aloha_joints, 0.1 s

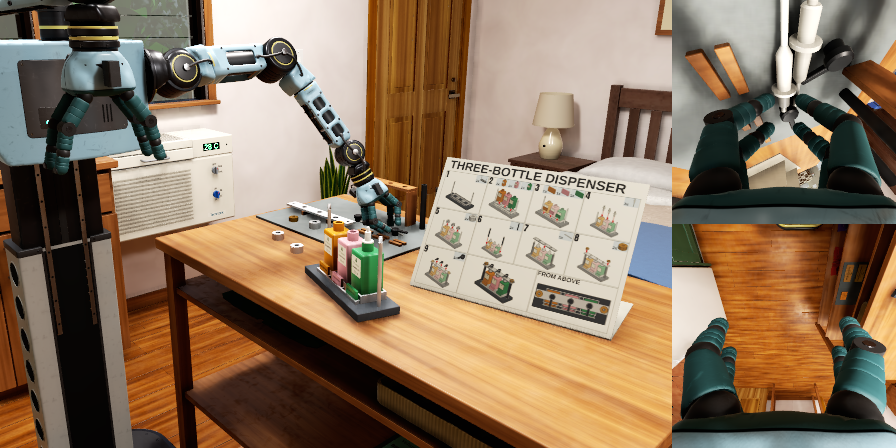R joints 115 21 -101 64 -69 98 132, 555 -126 382, 0 0 -100, 0 100 0, 112, tips 19 -66 131, 19 66 131, -19 66 131, -19 -66 131. L joints 17 100 -80 76 -22 7 10, 278 729 35, 39 30 -87, 8 93 36, 20, tips 18 19 131, 19 -17 130, -19 -19 131, -19 19 131. Torso joints 795. Base. Camera 1355 -444 548, -70 64 -31, 67 74 1
[0.292, 1.744, -1.400, 1.318, -0.378, 0.127, 0.170, 0.18, 0.018, 0.019, 0.131, 0.019, -0.017, 0.130, -0.019, -0.019, 0.131, -0.019, 0.019, 0.131, 2.003, 0.369, -1.765, 1.118, -1.196, 1.716, 2.310, 1.00, 0.019, -0.066, 0.131, 0.019, 0.066, 0.131, -0.019, 0.066, 0.131, -0.019, -0.066, 0.131, 0.795, 0.000, 0.000, 0.000]

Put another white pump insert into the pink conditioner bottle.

[0.293, 1.739, -1.401, 1.311, -0.378, 0.128, 0.169, 0.18, 0.019, 0.017, 0.131, 0.019, -0.017, 0.131, -0.019, -0.017, 0.131, -0.019, 0.017, 0.131, 2.002, 0.365, -1.765, 1.114, -1.196, 1.717, 2.310, 1.00, 0.019, -0.066, 0.131, 0.019, 0.066, 0.131, -0.019, 0.066, 0.131, -0.019, -0.066, 0.131, 0.795, 0.000, 0.000, 0.000]
